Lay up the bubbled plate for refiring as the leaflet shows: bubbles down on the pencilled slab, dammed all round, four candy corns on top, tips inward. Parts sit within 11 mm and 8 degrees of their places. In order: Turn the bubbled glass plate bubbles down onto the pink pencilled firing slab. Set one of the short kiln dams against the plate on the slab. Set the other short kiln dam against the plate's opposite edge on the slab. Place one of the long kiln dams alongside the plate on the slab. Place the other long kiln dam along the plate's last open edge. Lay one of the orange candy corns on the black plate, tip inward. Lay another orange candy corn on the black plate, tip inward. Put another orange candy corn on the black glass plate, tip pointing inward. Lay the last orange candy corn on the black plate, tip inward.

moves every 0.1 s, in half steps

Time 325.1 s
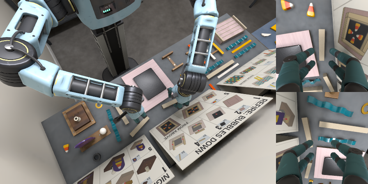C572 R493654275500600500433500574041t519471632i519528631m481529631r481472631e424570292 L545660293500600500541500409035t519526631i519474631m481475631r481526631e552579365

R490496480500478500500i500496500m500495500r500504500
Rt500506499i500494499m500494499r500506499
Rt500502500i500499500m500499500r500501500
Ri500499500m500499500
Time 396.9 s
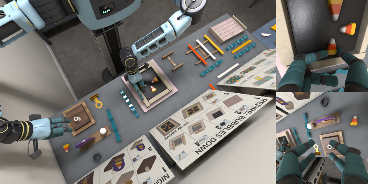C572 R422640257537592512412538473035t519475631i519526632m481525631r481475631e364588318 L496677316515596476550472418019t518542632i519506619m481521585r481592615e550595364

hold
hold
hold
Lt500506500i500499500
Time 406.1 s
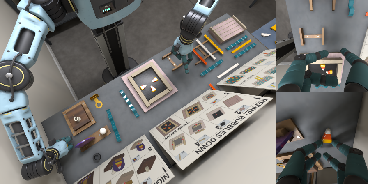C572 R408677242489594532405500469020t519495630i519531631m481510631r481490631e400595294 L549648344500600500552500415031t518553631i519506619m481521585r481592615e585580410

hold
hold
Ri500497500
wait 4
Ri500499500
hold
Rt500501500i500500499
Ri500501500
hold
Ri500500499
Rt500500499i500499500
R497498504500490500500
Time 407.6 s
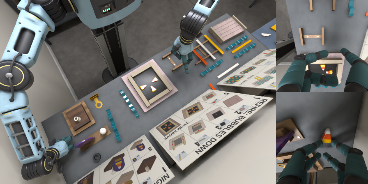C572 R408677242489594532405500469018t519495630i519530631m481510631r481490631e400595294 L549648344500600500552500415031t518553631i519506619m481521585r481592615e585580410

R496498500500480500500t500499499i500499500
R493498499498468501500t500499500i500499500
R492498497498462501500t500500501i500499500
R490498498500458500500
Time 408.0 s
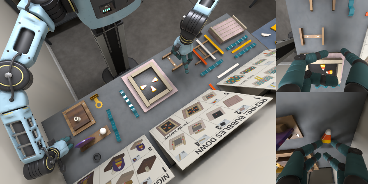C572 R407678242485594530410500456018t519494629i519529631m481510631r481490631e400594294 L549648344500600500552500415031t518553631i519506619m481521585r481592615e585580410

R490498498500456500500t500501501
R489498497500454500500t500501500
R490498494500454500500t500501500
R490498494500454500500
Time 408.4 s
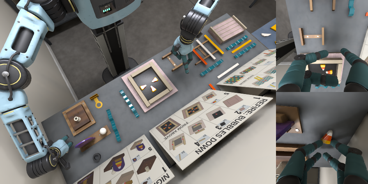C572 R405677241478594526424500435017t519495630i519528631m481510631r481490631e399593294 L549648344500600500552500415031t518553631i519506619m481521585r481592615e585580410

R492498493500456500500t500501499
R492498493500456500500t500500499
R491498491500456500500t500499499
R491498491500454500500
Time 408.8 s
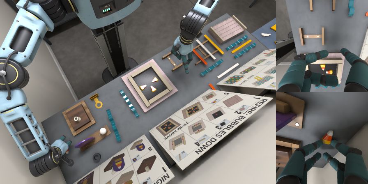C572 R404677239472594520442500418017t519495629i519529631m481510631r481490631e398592294 L549648344500600500552500415031t518553631i519506619m481521585r481592615e585580410

R491498491500454500500t500499500
R493498490500454500500t500500501
R493498490498456501500
R494498492498462501500t500501501
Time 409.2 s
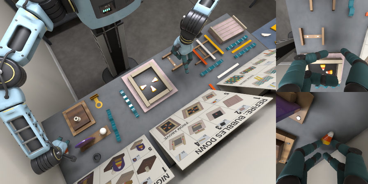C572 R402677237468594512465500406018t519494630i519528631m481510631r481490631e396591295 L549648344500600500552500415031t518553631i519506619m481521585r481592615e585580410

R495498494500470500500t500502500
R496498497500482500500
hold
Rt500501499
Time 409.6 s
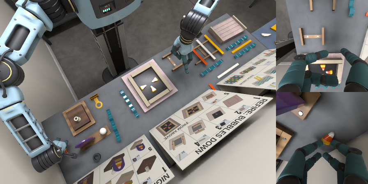C572 R402677235467594508477500403017t519495630i519529631m481510631r481490631e395590295 L549648344500600500552500415031t518553631i519506619m481521585r481592615e585580410

Rt500500499
Rt500498500
Rt500498500
Rt500497500i500504500
Rt500496501
Rt500496501
Rt500496501i500504500
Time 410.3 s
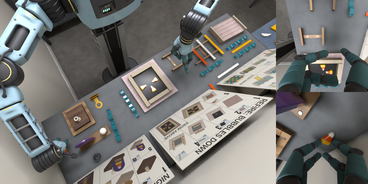C572 R402677235467594508477500403026t519490631i519532631m481510631r481490631e395590295 L549648344500600500552500415031t518553631i519506619m481521585r481592615e585580410

Rt500497501
Ri500504500
Ri500504500
hold
Ri500504500
hold
Ri500504500
Ri500504500
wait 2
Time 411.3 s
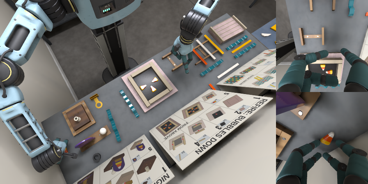C572 R402677235467594508477500403037t519488631i519541631m481510631r481490631e395590295 L549648344500600500552500415031t518553631i519506619m481521585r481592615e585580410

R501498506500514500500i500502500
R504498507499528498500i500501500
R505498509499542498500
R505500511499548498500
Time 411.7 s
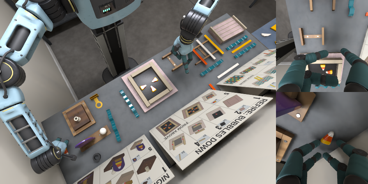C572 R402677236469594511466500406038t519488631i519542631m481510631r481490631e396591295 L549648344500600500552500415031t518553631i519506619m481521585r481592615e585580410

R505498511500550500500
R505500511500550500500
R505500511501544502500
R505502509501534502500
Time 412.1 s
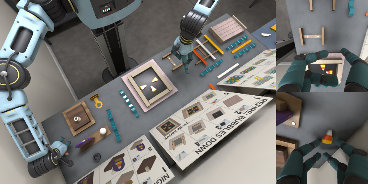C572 R403678237473594520442500419038t519488631i519542631m481510631r481490631e399593294 L549648344500600500552500415031t518553631i519506619m481521585r481592615e585580410

hold
R501500506500510500500
Rt500499500
hold
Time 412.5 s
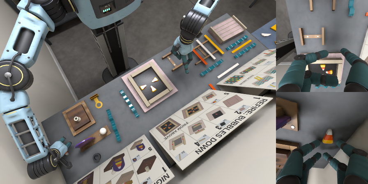C572 R403678238474594522435500424038t518488631i519542631m481510631r481490631e400594294 L549648344500600500552500415031t518553631i519506619m481521585r481592615e585580410

Rt500498500
hold
Rt500500501i500496500
Rt500502501
hold
Rt500501500i500496500
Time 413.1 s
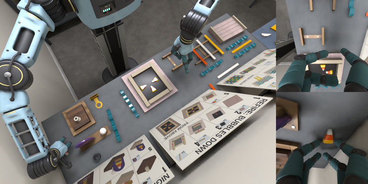C572 R403678238475594522435500424034t518489632i519539631m481510631r481490631e400594294 L549648344500600500552500415031t518553631i519506619m481521585r481592615e585580410

hold
Ri500496500
Ri500496500
hold
Ri500496500
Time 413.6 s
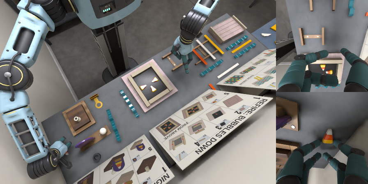C572 R403678238475594522435500424029t518489631i519535631m481510631r481490631e400594294 L549648344500600500552500415031t518553631i519506619m481521585r481592615e585580410

hold
Ri500497500
Ri500497500
Ri500497500
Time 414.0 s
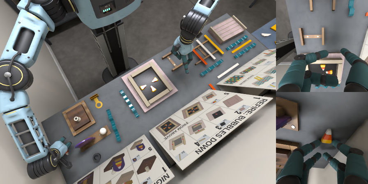C572 R403678238475594522435500424026t518489631i519532631m481510631r481490631e400594294 L549648344500600500552500415031t518553631i519506619m481521585r481592615e585580410

Ri500497500
hold
Ri500497500
hold
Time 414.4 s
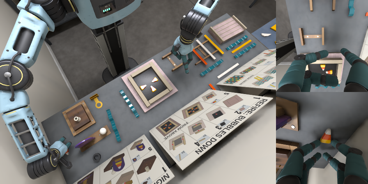C572 R403678238474594522435500424024t518489631i519529631m481510631r481490631e400594294 L549648344500600500552500415031t518553631i519506619m481521585r481592615e585580410

hold
hold
hold
Ri500499499
Ri500500499
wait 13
R497498499501490502500
R496498497502482504500
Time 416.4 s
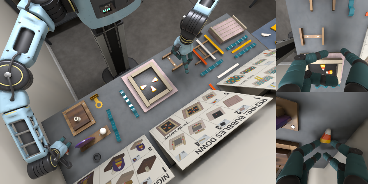C572 R403678238474594522435500424023t518489631i519528631m481510631r481490631e400594294 L549648344500600500552500415031t518553631i519506619m481521585r481592615e585580410

R495498494502474504500
R495498494503470505500
R495498494503468505500
R495498494501466506500
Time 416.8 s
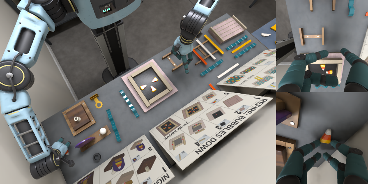C572 R402678236469593519448500415023t518489631i519528631m481510631r481490631e401594293 L549648344500600500552500415031t518553631i519506619m481521585r481592615e585580410

R496498493501466506500
R496498493501466506500
R496498493503468505500
R496500493503468505500
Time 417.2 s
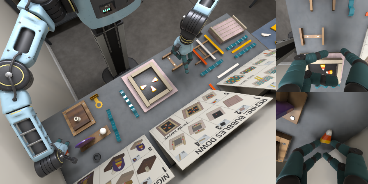C572 R402678235463592514465500406023t518489631i519528631m481510631r481490631e401593293 L549648344500600500552500415031t518553631i519506619m481521585r481592615e585580410

R496500493501468506500t500501500
R496498493500468504500
R496498493500468504500
R495500494500472504500
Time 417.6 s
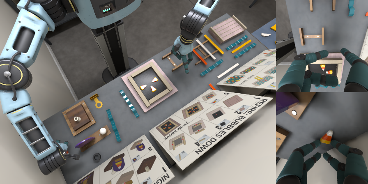C572 R401678233458591507482500402022t518490631i519529631m481509631r481490631e400593293 L549648344500600500552500415031t518553631i519506619m481521585r481592615e585580410

R497500495
R499500498501490502500
Rm500501500
Ri500500501m500502501
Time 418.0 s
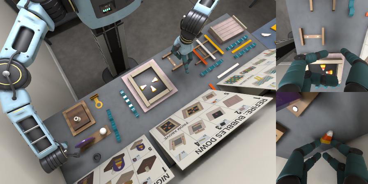C572 R401677232457590504490500400022t518490631i519529631m481509631r481490631e400592293 L549648344500600500552500415031t518553631i519506619m481521585r481592615e585580410

hold
Rm500502501
Rt500498499
Rm500501500
hold
Rt500498500
Rt500498500
Rt500497500
Rt500497500
R499500503500500500500t500497500
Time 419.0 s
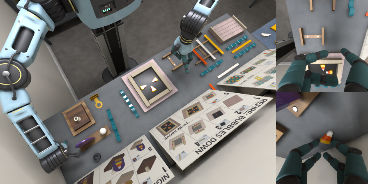C572 R401678232457590504490500400028t518484630i519529631m481510631r481490631e400592293 L549648344500600500552500415031t518553631i519506619m481521585r481592615e585580410

Rt500497501
Rt500496501
Rm500500499
Rt500497500
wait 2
R506498499t500498500m500500501
R513498495t500498500m500499500
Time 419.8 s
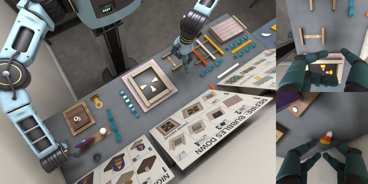C572 R401678232457590504490500400033t518479631i519528631m481509631r481490631e400592293 L549648344500600500552500415031t518553631i519506619m481521585r481592615e585580410

R521498496t500497500m500499500
R523498502m500500501
R522498509m500501500
R520498512
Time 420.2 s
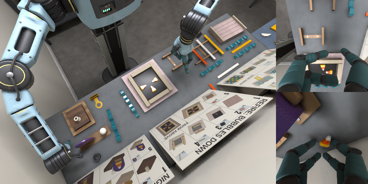C572 R405677232457590504490500400035t518477631i519528631m481509631r481490631e403593293 L549648344500600500552500415031t518553631i519506619m481521585r481592615e585580410

R513498512
hold
R501486502
R498472496
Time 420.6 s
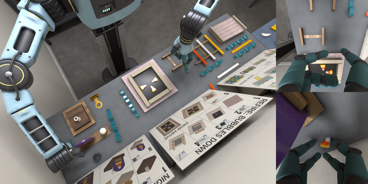C572 R406677232457590504491500400035t518477631i519529632m481510631r481490631e402592293 L549648344500600500552500415031t518553631i519506619m481521585r481592615e585580410

R498454496
R499444498
R500446500
R499456503
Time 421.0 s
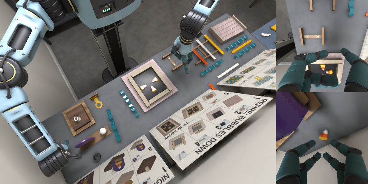C572 R406669231457590504491500400035t518477631i519529632m481510631r481490631e400589293 L549648344500600500552500415031t518553631i519506619m481521585r481592615e585580410

R501472502
hold
hold
hold
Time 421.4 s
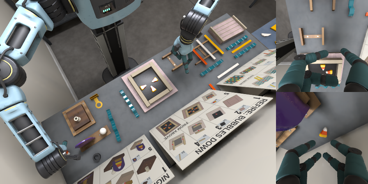C572 R406667231457590504491500400035t518477631i519529632m481510631r481490631e399587293 L549648344500600500552500415031t518553631i519506619m481521585r481592615e585580410

Rt500501500
hold
R500488504
R500472504
R503450505
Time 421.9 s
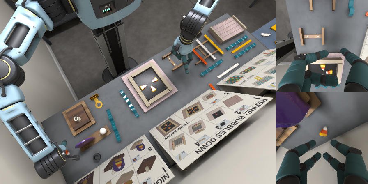C572 R406664231457590504491500400034t518478631i519529632m481510631r481490631e399587293 L549648344500600500552500415031t518553631i519506619m481521585r481592615e585580410

R506426508
R514412513
R523408519
R532418524
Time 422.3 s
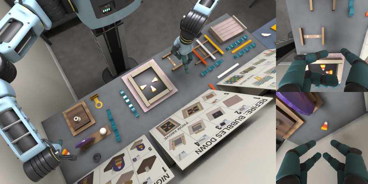C572 R408651233457590504491499400034t518478631i519529632m481510631r481490631e395582295 L549648344500600500552500415031t518553631i519506619m481521585r481592615e585580410

R536432527e501470502
R536448527
R530460523 L501498502
R521474519
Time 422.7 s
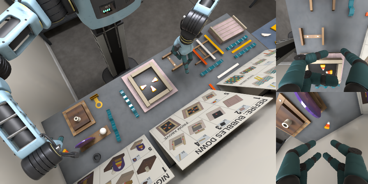C572 R414643236457590504491499400034t518478631i519529632m481510631r481490631e394577296 L549648344500600500552500415031t518553631i519506619m481521585r481592615e585580411

R513484512
hold
hold
hold
hold
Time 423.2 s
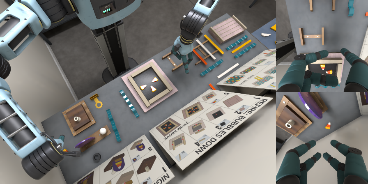C572 R415642237457590504490500400034t518478631i519529632m481510631r481490631e394577296 L549648344500600500552500415031t518553631i519506619m481521585r481592615e585580411

Rt500487501i500495501m500492497r500496500
Rt500484502i500491498r500493501
Rt500484501i500491498m500492496r500491502
Rt500484500i500491498m500492496r500491502
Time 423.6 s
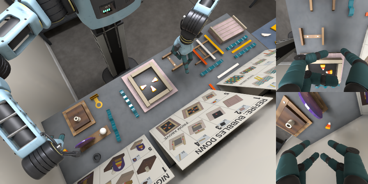C572 R415642237457590504490500400043t518461633i519521630m481502628r481483632e394577296 L549648344500600500552500415031t518553631i519506619m481521585r481592615e585580411

Rt500485499i500491498m500492496r500491502
Rt500488499i500491498m500492496r500491502
Ri500492497m500492495r500491501
Ri500492497m500493495r500491501
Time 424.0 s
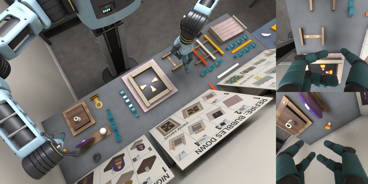C572 R415642237457590504490500400047t518447632i519511628m481493623r481473634e394577296 L549648344500600500552500415031t518553631i519506619m481521585r481592615e585580411

Ri500492497m500493495r500491501
Ri500492496m500493494r500491500
Ri500492496r500490500
Ri500492496m500496496r500490500
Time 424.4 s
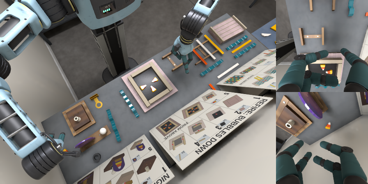C572 R415642237457590504490500400038t518447632i519502624m481486617r481463635e394577296 L549648344500600500552500415031t518553631i519506619m481521585r481592615e585580411

Ri500492496m500497497r500490500
Ri500493495m500498497r500490499
Ri500493495m500498497r500490499 B496500500
Rm500499497r500490498 B483500500
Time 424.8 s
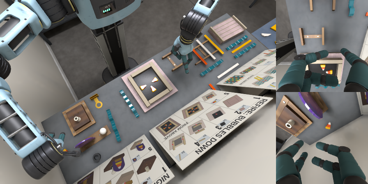C572 R415642238456590504490500400030t518447632i519494619m481483613r481451634e394577296 L548648345500600500552500415031t518553631i519506619m481521585r481592615e585580411

Rm500499497r500490498 B468500500
Rm500499497r500491498 B456500500
Rm500499497r500491497 B453500499
Rm500499497r500491497 B458500499
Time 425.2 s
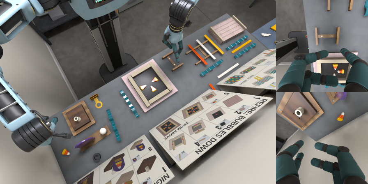C572 R403641255457590504490499400028t518447632i519492617m481482610r481441632e384577310 L537647361501600499552499415031t518553631i519506619m481521585r481592615e576580425

Rm500499497r500491497 B472500500
Rm500499497r500491497
Rm500499497r500491497
Rm500499497r500491496
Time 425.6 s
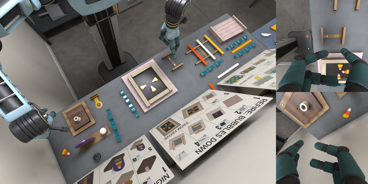C572 R402642257456590504491500400028t518447632i519492617m481481606r481430628e382577316 L536648364500600500552500415031t518553631i519506619m481521585r481592615e572580430

Rm500499497r500491496
Rm500499497r500491496
Rm500499497r500491495
Rm500499497r500492495
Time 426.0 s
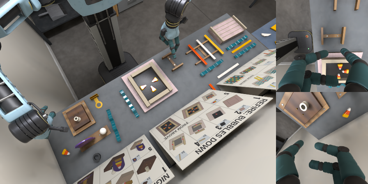C572 R401642258457590504490500400028t518447632i519492617m481480603r481420623e381577316 L535648365501600499552499415031t518553631i519506619m481521585r481592615e572580430

Rm500499497r500493496
Rm500499497r500495497
Rm500500497r500496497
Rm500500497r500495497
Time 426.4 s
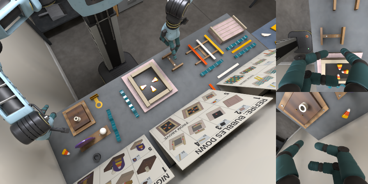C572 R402642257456590504490500400028t518447632i519492617m481479599r481414619e381577316 L536648364500600500552500415031t518553631i519506619m481521585r481592615e572580430

Rm500500497r500496497
Rm500500497r500496497
Rm500500497
R503500501496508500500m500500497r500498498
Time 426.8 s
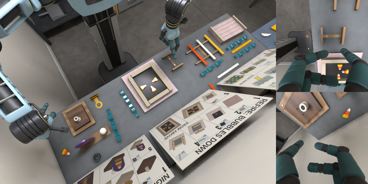C572 R402642257457590504490500400028t518447632i519492617m481479596r481409616e381577316 L536648364500600500552500415031t518553631i519506619m481521585r481592615e572580430

R505498502486520498500m500500497
R511498503476538497500m500500497
R515498503466556495500m500500497
R519498502461568493500m500500497
